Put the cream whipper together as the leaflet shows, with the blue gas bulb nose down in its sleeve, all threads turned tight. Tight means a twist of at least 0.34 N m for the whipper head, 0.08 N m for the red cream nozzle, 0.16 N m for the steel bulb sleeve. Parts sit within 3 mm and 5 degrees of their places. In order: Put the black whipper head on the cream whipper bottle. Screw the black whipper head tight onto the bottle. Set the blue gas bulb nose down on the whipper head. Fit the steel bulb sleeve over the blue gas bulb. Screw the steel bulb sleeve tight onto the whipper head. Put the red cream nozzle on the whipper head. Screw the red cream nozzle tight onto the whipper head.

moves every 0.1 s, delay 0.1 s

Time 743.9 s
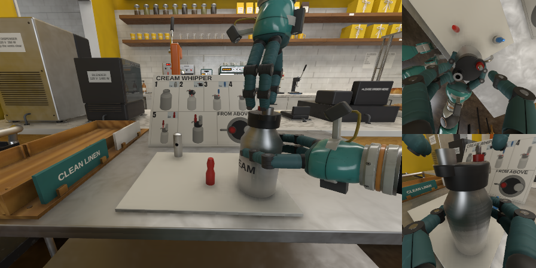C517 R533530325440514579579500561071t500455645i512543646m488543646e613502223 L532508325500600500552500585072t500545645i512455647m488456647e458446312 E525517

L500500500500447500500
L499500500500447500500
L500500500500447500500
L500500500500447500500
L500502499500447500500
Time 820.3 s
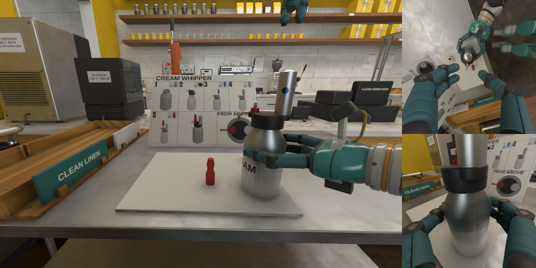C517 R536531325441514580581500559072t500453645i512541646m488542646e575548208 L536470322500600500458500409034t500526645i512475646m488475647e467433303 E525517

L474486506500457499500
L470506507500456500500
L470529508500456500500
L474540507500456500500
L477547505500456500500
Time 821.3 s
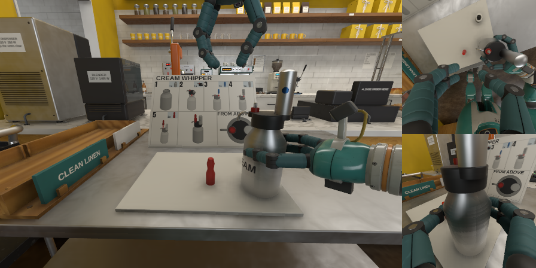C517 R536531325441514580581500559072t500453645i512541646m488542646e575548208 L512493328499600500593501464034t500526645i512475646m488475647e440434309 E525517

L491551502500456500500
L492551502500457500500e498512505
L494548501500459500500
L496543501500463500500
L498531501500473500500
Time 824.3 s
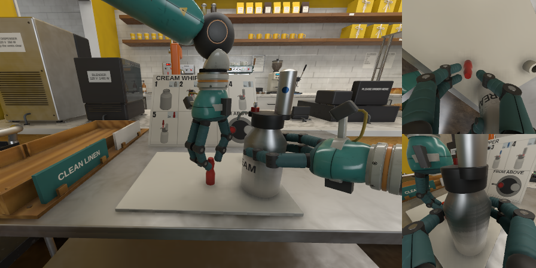C517 R536531325441514580581500559072t500453645i512541646m488542646e575548208 L507540329500600500575500567025t500522645i512479646m488480647e440450315 E525517

Lm500506500
Lt500495500i500505500m500506500
Lt500495500i500505500m500506499
Li500505500m500506499
Lt500501500i500505500m500501500
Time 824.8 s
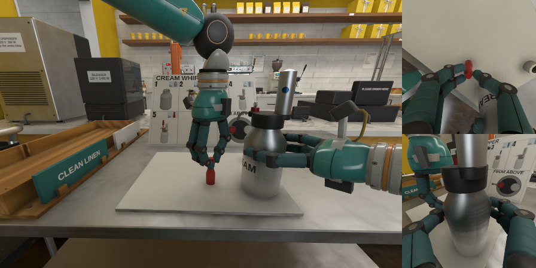C517 R536531325441514580581500559072t500453645i512541646m488542646e575548208 L507540329500600500574500567011t500515645i512485647m488488647e440451315 E525517

Lt500501500i500505500
Li500505500
L500497500t500495498i500501499m500504498
L500493500t500488496i500505498m500508497
L501485500500499500500t500483493i500509495m500512495
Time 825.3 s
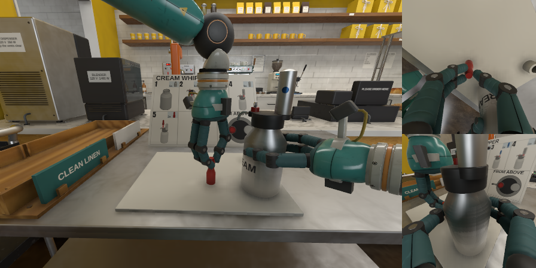C517 R536531325441514580581500559072t500453645i512541646m488542646e575548208 L507540329500600500574500567009t500516646i512490647m488489647e440450315 E525517

L502477500500496500500t500486494m500510496e500485495
L504467500500491500500t500491496i500508496m500509496
L507458500500485500500i500507497
L510455499499481501500
L514451499500478500500
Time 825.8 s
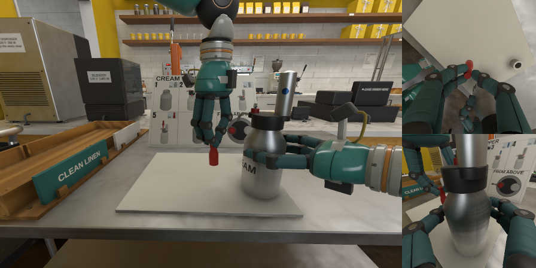C517 R536532327441514579580500560072t500453645i512541646m488542646e576549210 L509527330500600500565500576005t500512645i512490646m488490646e440444313 E525517

L517451500500477500500
L520451500500477500500
L522453500500477500500
L523456500500477500500
L524467500500479500500
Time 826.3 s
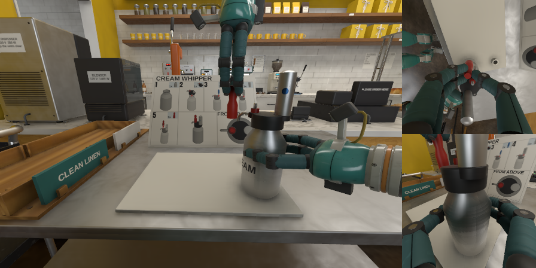C517 R536531325441514580581500559072t500453645i512541646m488542646e575548208 L518500329500600500528500596005t500513645i512490646m488490646e447432307 E525517

L523480500500481500500e525490490
L517495500500486500500
L510505500500491500500
L504507501500495500500
L501505501
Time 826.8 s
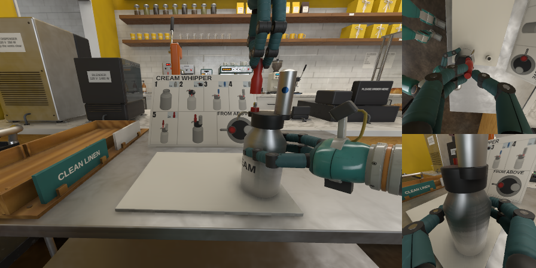C517 R536531325441514580581500559072t500453645i512541646m488542646e575548208 L528491329500600500498500600005t500513645i512490646m488490646e458428304 E525517

L500503500
hold
hold
hold
hold
L500501500499500500500
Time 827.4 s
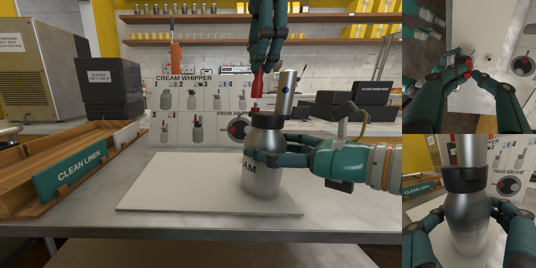C517 R536531325441514580581500559072t500453645i512541646m488542646e575548208 L528493329500600500497500600005t500513645i512490646m488490646e458429304 E525517

L499501500497500500500
L499502499497500500500
L500503500497500500500
L500504500
L500505500
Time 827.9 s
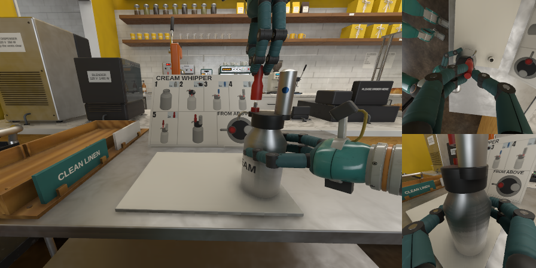C517 R536531325441514580581500559072t500453645i512541646m488542646e575548208 L528494329500600495496505600005t500513645i512490646m488490646e459430304 E525517

L500505500
L500504500
hold
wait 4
L500501500
L500502500500501500500
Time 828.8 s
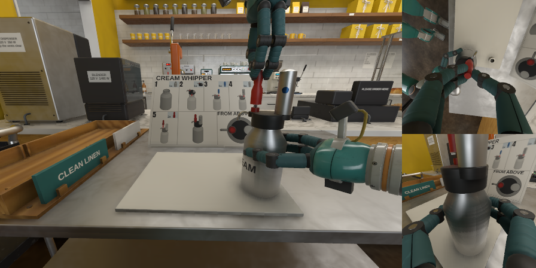C517 R536531325441514580581500559072t500453645i512541646m488542646e575548208 L528496328500600495496505600005t500513645i512490646m488490646e459431305 E525517

L500503501500503500500
L500502500500508500500
L500502500500521500500
L501502500500534500500t500489495i500508496m500510496
L501501500500544500500t500487495i500509496m500511496
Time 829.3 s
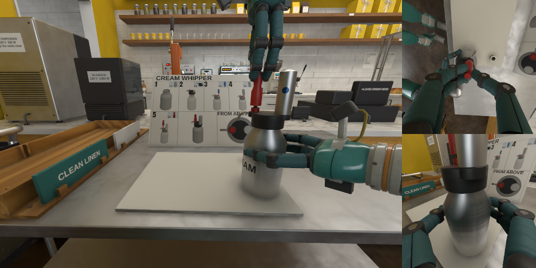C517 R536531325441514580581500559072t500453645i512541646m488542646e575548208 L528496329499600495512505599005t500513645i512490646m488490646e459432306 E525517

L500501500500549500500t500486494i500510496m500512495
L500501500500551501500
L500502499500552501500
L500502499500551500500e501504502
L500502499500551500500
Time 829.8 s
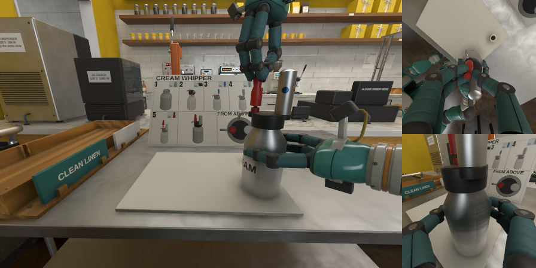C517 R536531325441514580581500559072t500453645i512541646m488542646e575548208 L529496328496600498584505554005t500512645i512491646m488490646e460436307 E525517

L499502499500552500500
L499502499500552501500
L499502499500551501500
L499502499500551500500
L498502500500551500500e494503503
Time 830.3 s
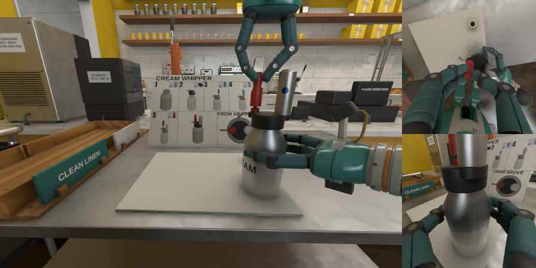C517 R536531325441514580581500559072t500453645i512541646m488542646e575548208 L529497328495600502593505464004t500512645i512491646m488490646e459439309 E525517

L498502500500551501500
L498502500500551501500
L499502500500551500500
L498502501500551500500
L498502501500551501500
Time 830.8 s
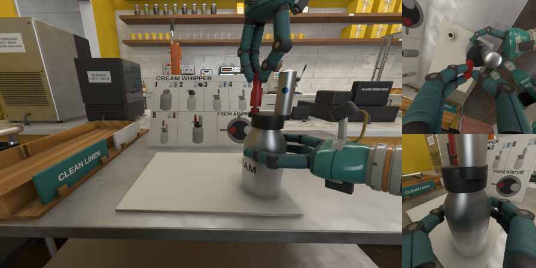C517 R536531325441514580581500559072t500453645i512542646m488542646e575548208 L528496328499600505525505403004t500512645i512491646m488490646e456442311 E525517

L498502501500551501500
L499502501500551500500e495505503
L499502502500551500500
L499502502500549501500
L499502502500538501500
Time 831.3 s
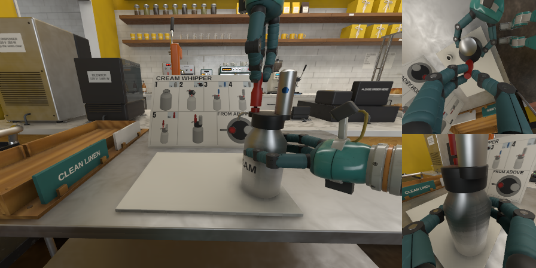C517 R536531325442514580581500559072t500453645i512542646m488542646e575548208 L528496328503600504437505423004t500512645i512491646m488490646e453445312 E525517

L500502501500527500500
L500502501500514500500
L499502501500505500500
hold
L500502501
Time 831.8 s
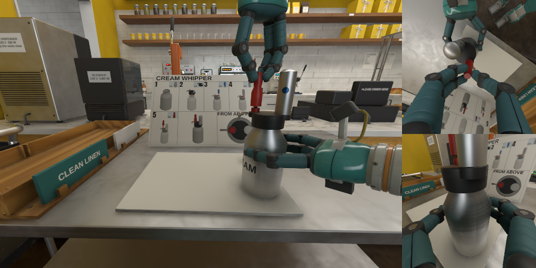C517 R536531325442514580581500559072t500453645i512541646m488542646e575548208 L528496328504600502410505456004t500512645i512491646m488490646e452447313 E525517

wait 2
Lt500490495i500507497m500509496
L500502501499499500500t500496499i500503499m500503499
Lt500501500i500499500m500499500
L500501501500497501500t500502500i500498500m500498500
L500498500499490502500t500503500i500496500m500497500
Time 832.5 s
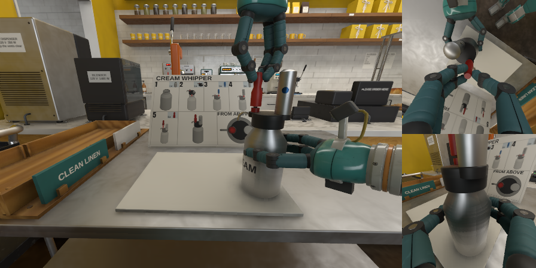C517 R536531325442514580581500559072t500453645i512542646m488542646e575548208 L528496328504600502410505456007t500514645i512490646m488489646e452447313 E525517

L501494500498479503500t500504500i500495500m500495500
L501490500498465503500t500507500i500491500m500491500
L501490500499454502500t500505500e506487494
L500494500500448500500i500495501m500495500
L501498499500447499500
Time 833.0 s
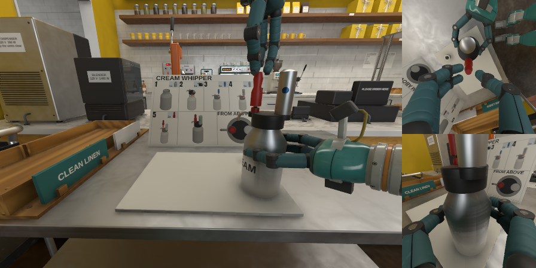C517 R536531325441514580581500559072t500453645i512541646m488542646e575548208 L528493328500600500450500414022t500520645i512481646m488481646e456444311 E525517

L500500500500447500500
L501500500500447500500
L501500500500446499500
L501500500500447500500e501491496
L500500500500447500500
